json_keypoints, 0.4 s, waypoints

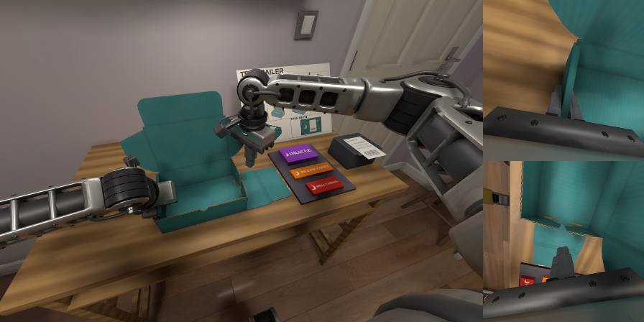R 463 -157 106, 0 1 -100, 89 46 1, 0. L 459 106 29, 51 1 -86, 1 -100 0, 9. Base. Head -17 41. Camera 119 -25 434, 72 -22 -66, -29 -96 0
{"right": {"points": [463.2, -157.9, 226.1, 454.5, -161.6, 106.1, 472.3, -152.5, 106.2]}, "left": {"points": [398.7, 105.7, 132.3, 459.6, 91.8, 28.8, 459.4, 121.0, 28.9]}, "base": [0.0, 0.0, 0.000], "head": [-0.299, 0.722]}

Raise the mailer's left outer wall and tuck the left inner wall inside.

{"right": {"points": [472.4, -202.1, 208.2, 467.4, -210.4, 88.2, 477.6, -192.9, 88.2]}, "left": {"points": [398.9, 106.3, 109.7, 458.8, 93.5, 5.7, 458.6, 120.9, 5.8]}, "base": [-0.1, 0.0, 0.000], "head": [-0.297, 0.722]}
